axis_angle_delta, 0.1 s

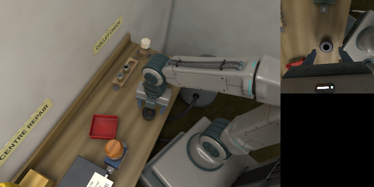R 304 112 66, 1 0 -100, -85 -52 -1, 73. Camera 94 375 695, 38 -37 -85, -66 -75 3

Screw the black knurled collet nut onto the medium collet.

position: 0.3 0.0 -1.9; rotation: -0.04 0.74 -0.67 0.1
